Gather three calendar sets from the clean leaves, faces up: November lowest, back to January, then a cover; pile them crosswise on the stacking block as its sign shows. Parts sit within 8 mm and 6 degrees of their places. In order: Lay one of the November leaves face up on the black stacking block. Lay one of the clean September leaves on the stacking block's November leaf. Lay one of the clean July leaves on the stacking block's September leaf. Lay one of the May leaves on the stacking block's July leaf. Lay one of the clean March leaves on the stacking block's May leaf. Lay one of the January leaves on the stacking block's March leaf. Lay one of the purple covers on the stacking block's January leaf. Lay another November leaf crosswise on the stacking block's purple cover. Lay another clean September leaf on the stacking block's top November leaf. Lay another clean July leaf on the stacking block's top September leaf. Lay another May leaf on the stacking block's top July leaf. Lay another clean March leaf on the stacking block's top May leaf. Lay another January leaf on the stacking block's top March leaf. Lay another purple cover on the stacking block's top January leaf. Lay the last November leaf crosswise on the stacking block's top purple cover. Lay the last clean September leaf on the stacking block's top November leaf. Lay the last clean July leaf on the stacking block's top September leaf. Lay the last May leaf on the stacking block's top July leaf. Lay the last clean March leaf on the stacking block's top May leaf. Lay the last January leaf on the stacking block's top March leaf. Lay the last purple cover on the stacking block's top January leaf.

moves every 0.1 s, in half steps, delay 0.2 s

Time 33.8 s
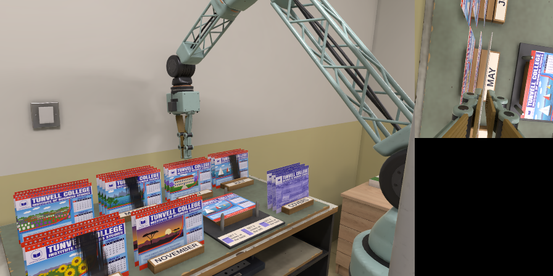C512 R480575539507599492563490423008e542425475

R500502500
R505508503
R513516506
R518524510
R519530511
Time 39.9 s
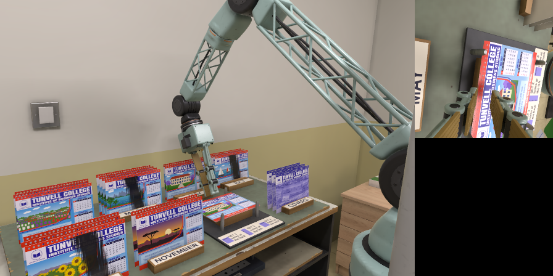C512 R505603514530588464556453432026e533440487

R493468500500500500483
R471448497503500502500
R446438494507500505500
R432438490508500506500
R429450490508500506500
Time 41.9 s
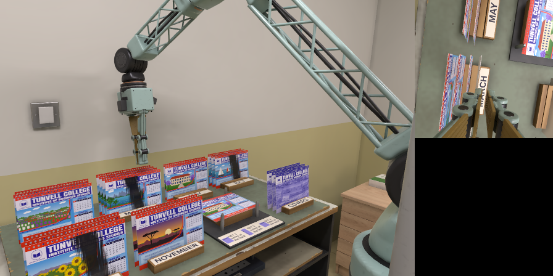C512 R438572505510599490563486424008e517434458

R471514497501502506500
R487506498
hold
R500502500
hold
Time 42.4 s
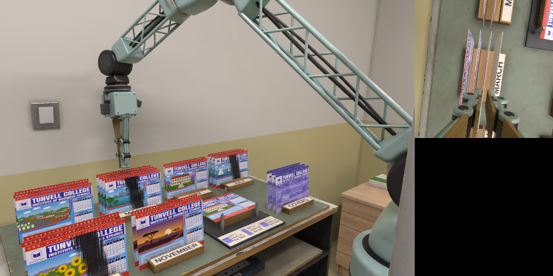C512 R428575504507599492563489423008e513437458

R502502501
R508508506
R513516509
R518526512
R520530514
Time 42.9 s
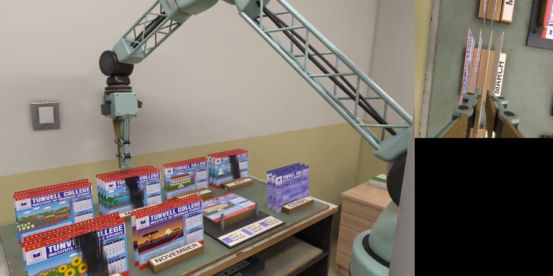C512 R429576504506599492563490423008e514437458

R518528510
R511522505
R506512502
R502506501
hold
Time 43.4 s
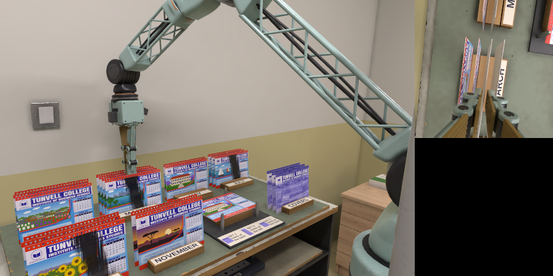C512 R433583507506599492563490423008e514438461

R500500500500500500492
R500500500
hold
hold
R500498500
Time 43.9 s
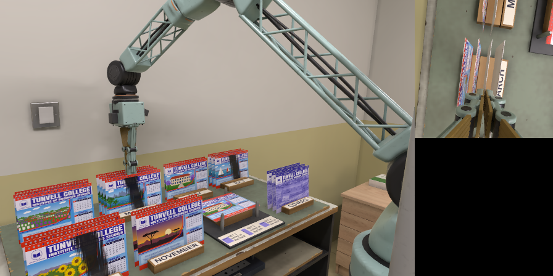C512 R433583507506599492563490423000e514438461

R499484502
R498462503
R497428505
R494404508
R493388510
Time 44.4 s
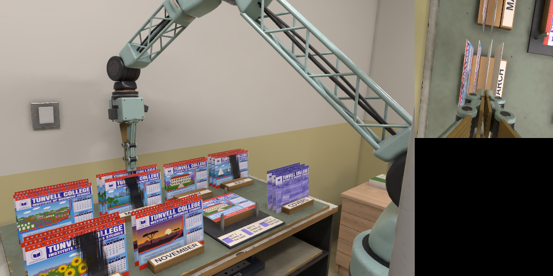C512 R433575507506600492563490423000e517435460

R493386510
R495392507
R503400507
R524426504
R550454501
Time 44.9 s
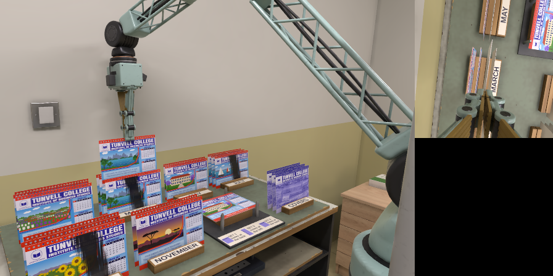C512 R432546509506600492563491423000e523428456

R581490495
R601516491
R610530488
R611530487
R612534489494498491500
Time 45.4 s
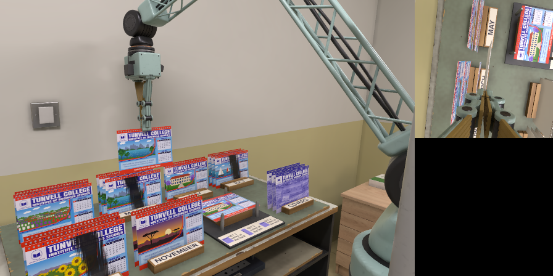C512 R456545508504600492563491423000e539416452

R609536493489500485500
R607540496484500481500
R607540493481500482500
R601540491481498482500
R589534491482498483500
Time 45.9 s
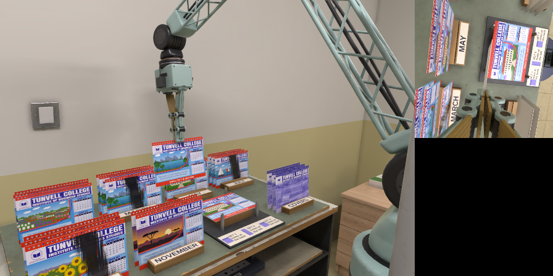C512 R481554507513598483562479424000e549412455

R567526490487500487500
R550520491491500489500
R543518491492500490500
R548522490491498489500
R566534485488498489500
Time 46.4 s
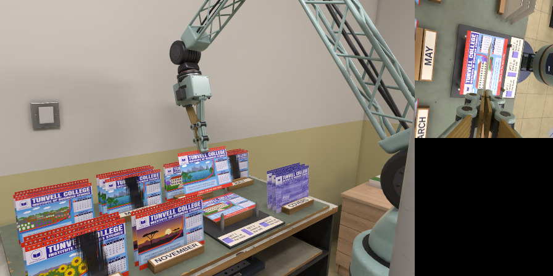C512 R499561504522594472559465427000e550414461

R579548484486500488500
R568554486488500489500
R543550491
R519538494498500496500
R507526497
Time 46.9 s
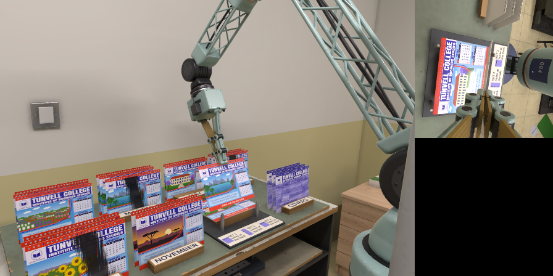C512 R515573501529588463556453432000e550418469

R500514500
hold
hold
hold
R500500500500500500520
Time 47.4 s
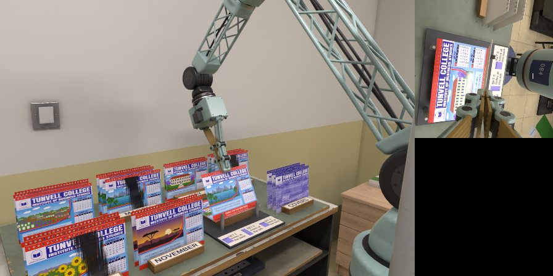C512 R516576501530588464556453432000e549419470

hold
hold
hold
hold
hold
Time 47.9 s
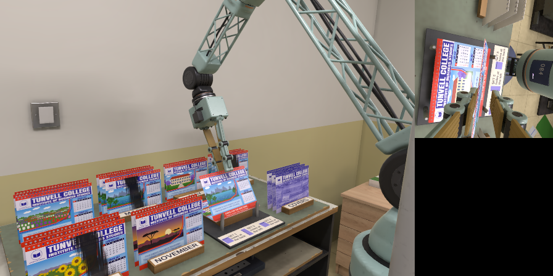C512 R516576501530588464556453432026e549419470

R495504504
R488514514
R481530524
R478546529
R476558532
R478564529
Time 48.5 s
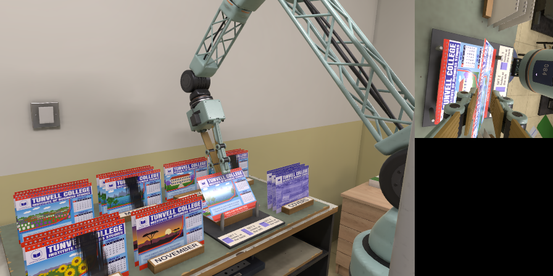C512 R513582505530588463556453432026e544424475

R481566524
R485560519
R487552515
R489540512
R490530510
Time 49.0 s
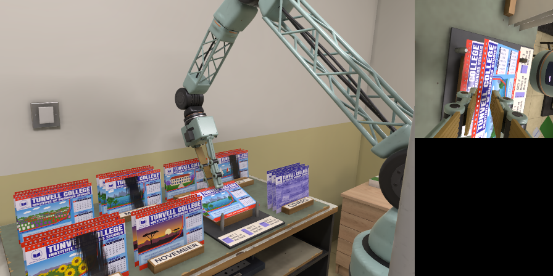C512 R508598511531588462555452432026e536436484

R493522510
R493512510
R490502510
R492500509
hold
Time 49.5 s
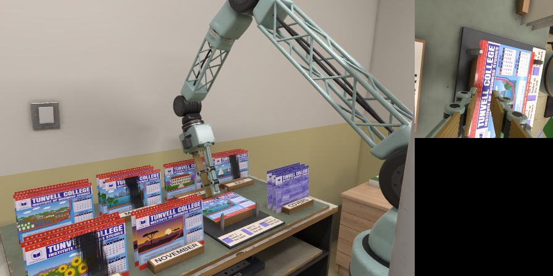C512 R506603513530588463556453432026e534440487

R499500502
hold
hold
R498486499
R493470495500500500483
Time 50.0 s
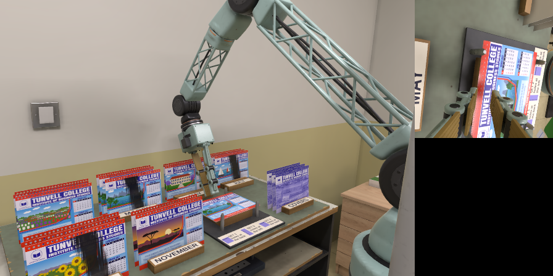C512 R505603514530588463556453432026e533440487

R470454487502500501500
R444450476503500502500
R422454466505500503500
R408464461505500503500
R402470459507500505500
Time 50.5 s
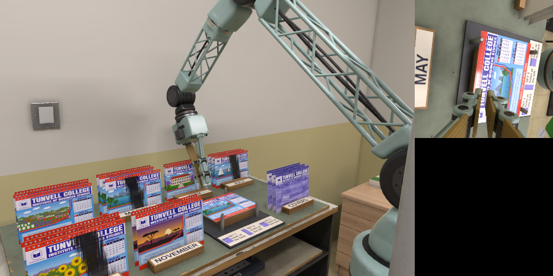C512 R492591508528590466557456430008e532435479

R400476458505500506500
R401476456506500509500
R402478459506500509500
R403476458506502509500
R400478458506502509500
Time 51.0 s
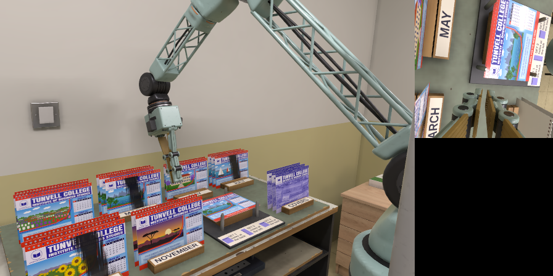C512 R469585498525593472559463428008e523434466

R400478458508502510500
R399478457508500510500
R401480456508500510500
R400484458506500509500
R400484458506502509500
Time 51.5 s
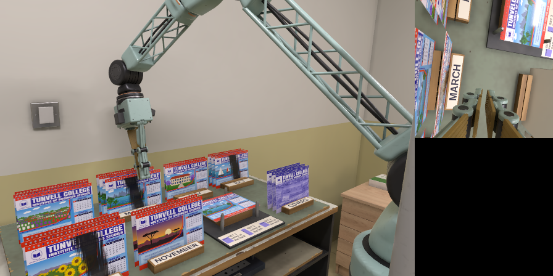C512 R441578485518596480561473426008e515435455

R399486457508502510500
R399490457508502510500
R399492457508500510500
R397494459508500510500
R397496459508500510500
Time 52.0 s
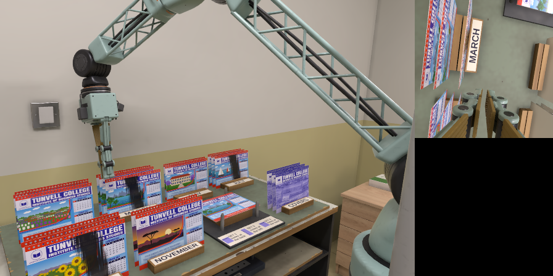C512 R417575475513598486562481424008e504441445

R397500459508500510500
R400502458506500509500
R411504463504502508500
R424508469503502507500
R448508481
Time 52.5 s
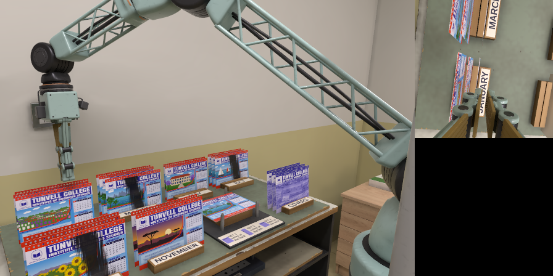C512 R391574463508599492563488423008e491452437

R467506487
R485502497501500503500
hold
hold
hold
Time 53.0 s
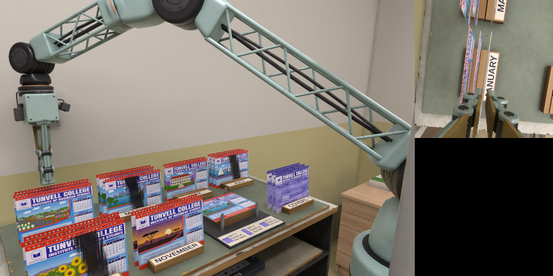C512 R383575460507599493563490423008e486457435

R507508505
R512518508
R516526511
R519530511
R516526509
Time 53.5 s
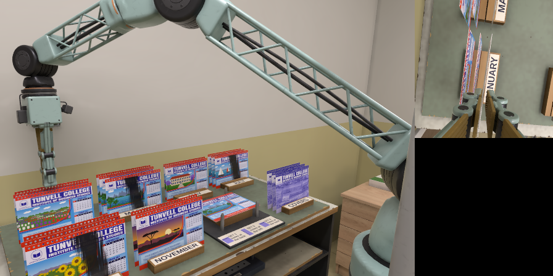C512 R386579462506600492563490423008e487456436

R511522505
R503512502
R502506501
hold
R501500498500500500492
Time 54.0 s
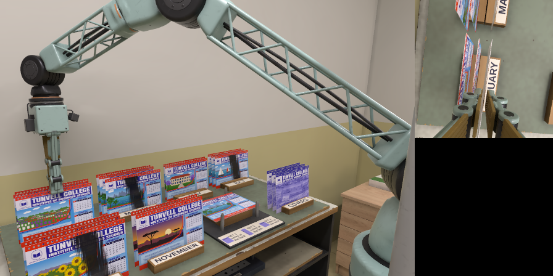C512 R388583463506600492563490423008e488456437

hold
hold
hold
R499492502
R498476503
R499458504
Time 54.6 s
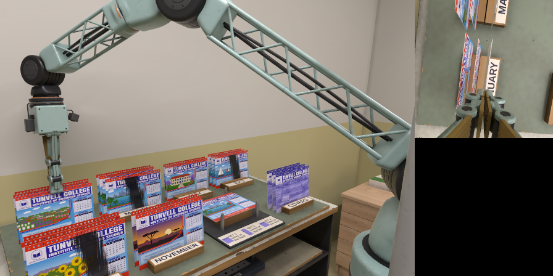C512 R388583463506600492563490423000e488456437

R504444505
R525444510
R559454516498500499500
R588470524495500497500
R604480528492500494500
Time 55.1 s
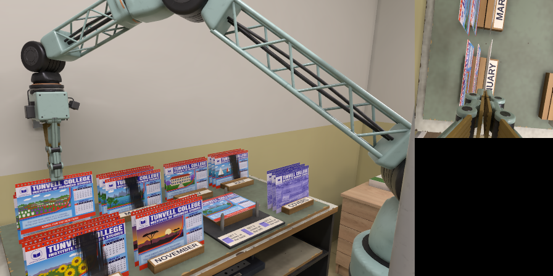C512 R391571464506600493563490423000e495447437

R608488530490500490500
R611494533491500489500
R611496533491500489500
R611498533491500489500
R611498533491498489500
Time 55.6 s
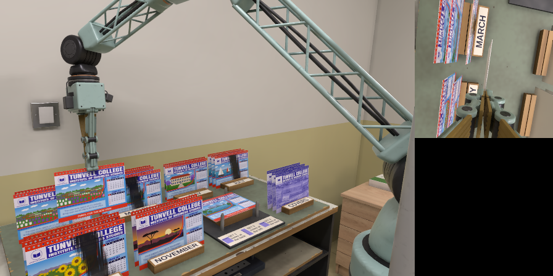C512 R421567473510598485562483424000e511433443

R609500532492498487500
R611500533492500487500
R611500533491500489500
R612500531491500489500
R612500531491498489500
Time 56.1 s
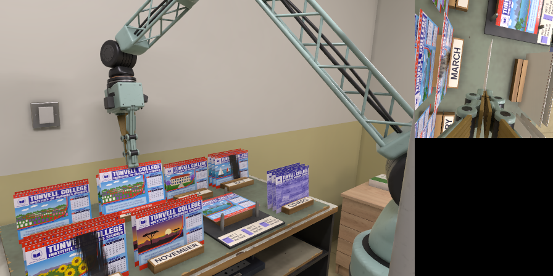C512 R447567481516597479561474425000e524425450

R611500533491498489500
R611500533491500489500
R609500532494500488500
R609500532494498488500
R611504530492498490500
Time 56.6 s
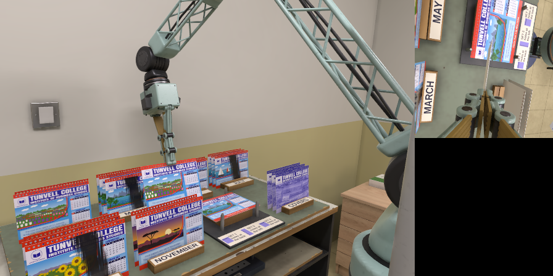C512 R479567490522593470559463428000e537419458

R612506531491498489500
R611508530492498490500
R603512530494498491500
R587520521497498491500
R560530515
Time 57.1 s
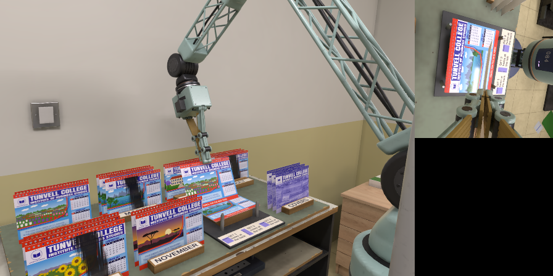C512 R505568498527590465557456431000e549417465

R532534507
R514530505
R503520502501500498500
hold
R500502500
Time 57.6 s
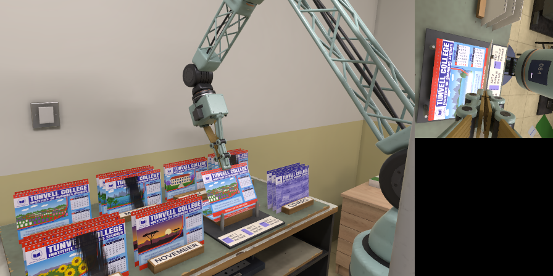C512 R516576500530588464556453432000e549419470

hold
hold
R499500502500500500520
hold
hold
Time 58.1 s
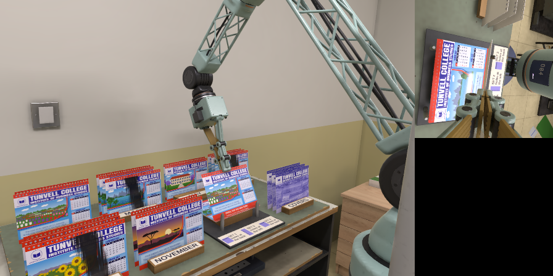C512 R516576501530588464556453431000e549419469

hold
hold
hold
R495504504
R489514512
R482530522
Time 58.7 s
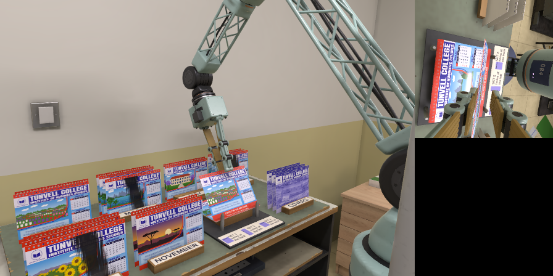C512 R516576501530588464556453431026e549419470

R478546529
R476558532
R478566529
R480566525
R484560520
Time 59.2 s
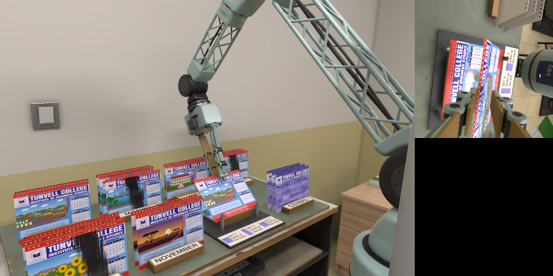C512 R511587507530588463555452432026e541429479

R487550515
R490540510
R490530510
R493522510
R493512510
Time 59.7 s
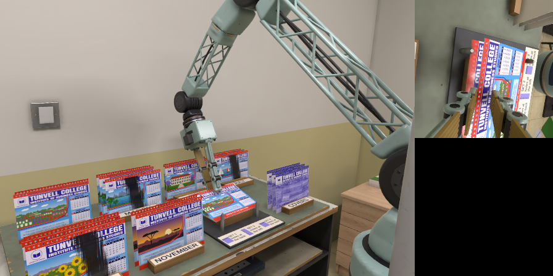C512 R507600511530588463555452432026e534438486

R492504512
R492498509
hold
hold
hold
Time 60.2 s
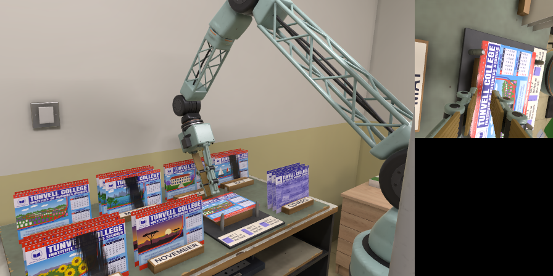C512 R505602514530588464556453432026e533440487

hold
R502484501
R508468503500500500483
R530448509502500504500
R553440515505500506500
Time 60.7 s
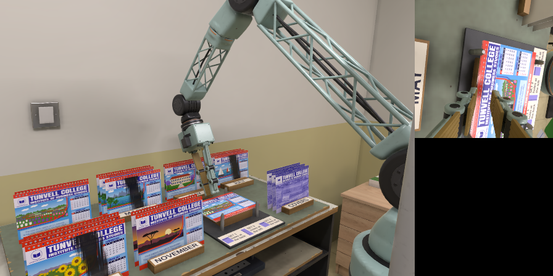C512 R505600514530588464556453431026e535438486

R569444516509500508500
R565458515510500507500
R554472513508500503500
R544480511506500502500
R547480513508498503500
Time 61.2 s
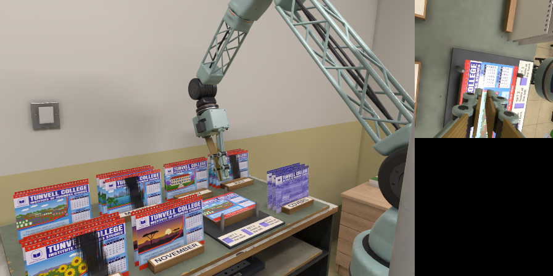C512 R521587518523593470559462428008e552423479

R559476516508498506500
R580468518510500507500
R593466523513500509500
R602466524515500510500
R602470524516500509500
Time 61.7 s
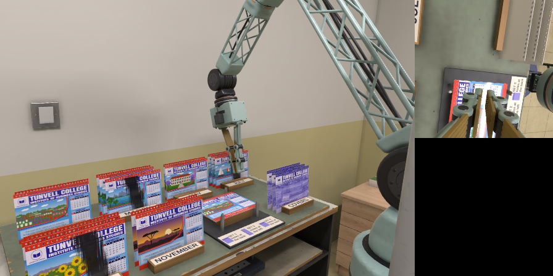C512 R536581522518596477561471426008e568413473

R603476527514500507500
R601482526514500507500
R592490525513500506500
R578498520511500502500
R556504514
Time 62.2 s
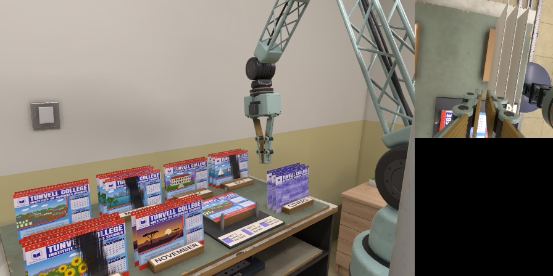C512 R564575530506599490563489423008e589403465

R533504508502498497500
R512504504
R504502501
hold
hold
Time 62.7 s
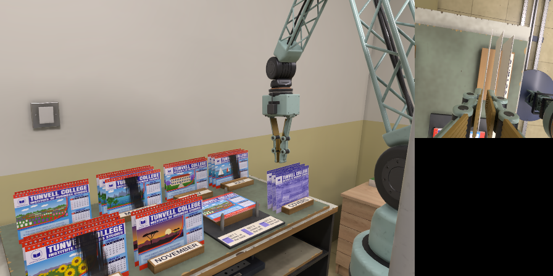C512 R573575532505600492563491423008e593402465

R507506505
R512516511
R517526514
R520528514
R516526511
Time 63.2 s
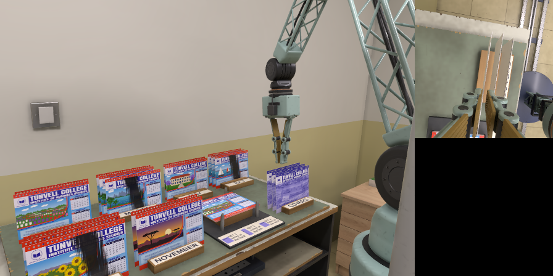C512 R575578534506599492563490423008e593404468

R510522507
R506514502
hold
hold
hold
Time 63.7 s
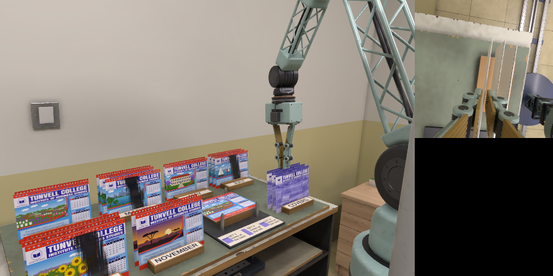C512 R578583535506599492563490423008e593406472

R499500502500500500492
hold
hold
hold
R500498500
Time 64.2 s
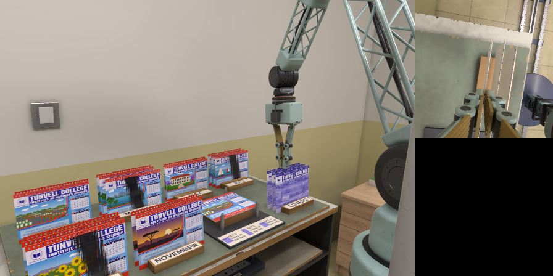C512 R578583536506600492563490423000e593406472

R500484500
R497468501
R492448502
R482440502
R453444497
